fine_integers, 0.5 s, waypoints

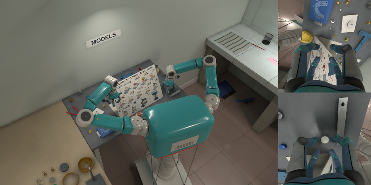R 431 -150 43, 0 0 -100, -82 58 0, 41, tips 0 -27 123, 27 0 124, 0 27 124, -26 0 123. L 328 345 200, 0 0 -100, 21 98 0, 40, tips 0 27 123, 27 0 123, 0 -27 123, -27 0 123. Base. Camera -648 523 1474, 60 -23 -77, -34 -94 2
43115,-15017,4349,14393,-27890,-10,4053,0,-2691,12278,2727,0,12363,0,2702,12364,-2645,0,12316,32752,34516,19971,3274,31234,55,4030,0,2668,12334,2684,0,12303,0,-2702,12322,-2718,0,12337,0,0,0

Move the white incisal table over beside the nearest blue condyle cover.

43110,-15050,720,14383,-27898,-8,4119,0,-2701,12277,2738,0,12358,0,2713,12360,-2627,0,12314,32713,34537,19961,3275,31234,54,4046,0,2656,12333,2685,0,12260,0,-2691,12327,-2789,0,12306,4,0,0
